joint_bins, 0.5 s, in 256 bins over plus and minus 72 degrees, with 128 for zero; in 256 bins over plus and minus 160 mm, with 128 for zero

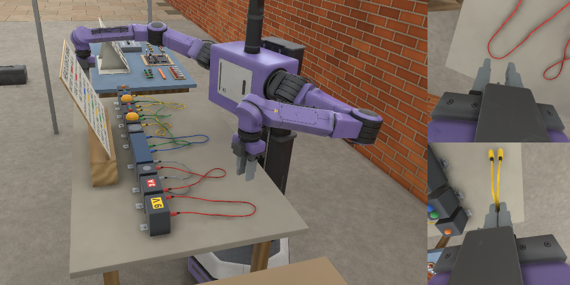R joints 126 70 44 58 -41 -105 -54, 491 -638 954, 0 0 -100, 94 -35 0, 6. L joints 129 94 59 131 -46 -121 80, 365 359 947, 0 0 -100, 3 -100 0, 30. Torso joints 704. Base. Camera 1042 1059 1569, -54 -69 -47, -80 59 5

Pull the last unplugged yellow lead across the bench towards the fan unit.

152 132 130 135 137 94 150 0 128 128 128 128 128 128 128 81 128 128 128 128
